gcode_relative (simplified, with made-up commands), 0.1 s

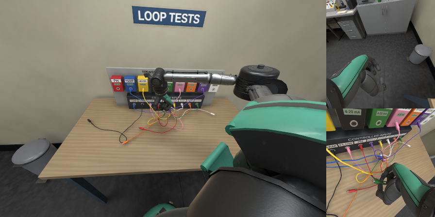R 454 -350 148, 6 37 -93, -3 -93 -38, 1, tips 17 34 106, 19 56 108, 7 45 62, -10 43 55, -22 42 51. L 423 416 176, 37 -26 -89, -25 -95 17, 10, tips 18 -29 106, 18 -65 108, 6 -44 74, -10 -41 66, -22 -39 60. Base. Head -41 37. Camera 99 -57 558, 56 -52 -64, -65 -76 5

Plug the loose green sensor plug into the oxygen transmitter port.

T1 G91 G1 X2.7 Y-8.0 Z2.5 A-1.5 B-1.0 C-3.3 S0.4
T2 G91 G1 X0.0 Y0.0 Z0.0 A0.0 B0.0 C0.0 S10.1
